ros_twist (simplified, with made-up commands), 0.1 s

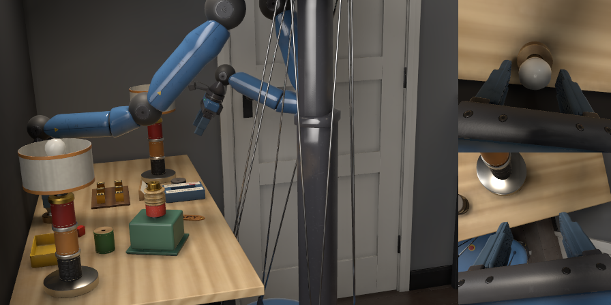R 374 -164 173, 49 9 -87, 49 -85 19, 68. L 603 409 67, -1 0 -100, -52 85 0, 64. Base. Camera -590 1765 659, 39 -88 -26, -92 -39 -4

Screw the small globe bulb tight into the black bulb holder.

right_twist: {linear: {x: 0.000, y: 0.000, z: 0.000}, angular: {x: 0.00, y: 0.00, z: 0.00}}
right_gripper: {position: 0.068}
left_twist: {linear: {x: 0.001, y: 0.002, z: -0.026}, angular: {x: 0.00, y: 0.00, z: 0.00}}
left_gripper: {position: 0.064}
cmd_vel: {linear: {x: 0.000, y: 0.000}, angular: {z: 0.00}}
